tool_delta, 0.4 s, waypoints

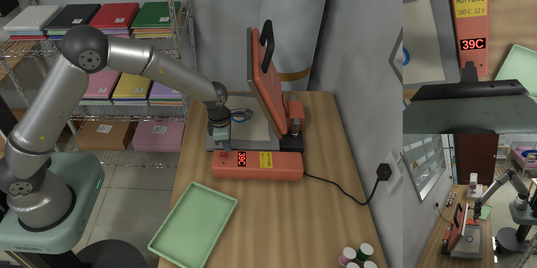R 34 762 686, 16 99 -2, -9 -1 -100, 0. Camera 1644, -5 71 70, 100 7 0

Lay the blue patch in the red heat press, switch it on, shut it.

R493489437495509477500
